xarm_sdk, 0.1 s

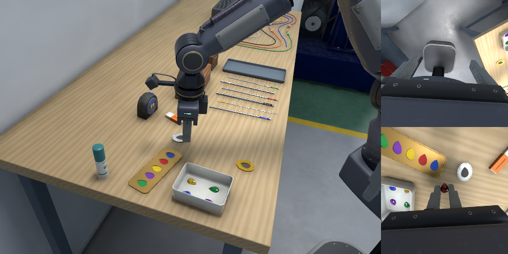R 429 -510 62, 0 0 -100, -62 -79 0, 17. L 445 -37 269, 0 0 -100, 0 -100 0, 110. Camera 787 -46 555, -49 -61 -63, -81 59 5
right.set_servo_cartesian([429.3, -510.1, 61.5, -179.8, 0.2, -38.0])
right.set_gripper_position(128)
left.set_servo_cartesian([444.6, -37.3, 269.2, -179.9, 0.1, -0.1])
left.set_gripper_position(850)

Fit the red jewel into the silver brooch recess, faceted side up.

right.set_servo_cartesian([412.8, -551.8, 58.8, -180.1, -0.2, -30.1])
right.set_gripper_position(94)
left.set_servo_cartesian([444.4, -37.1, 269.2, -179.9, 0.1, -0.1])
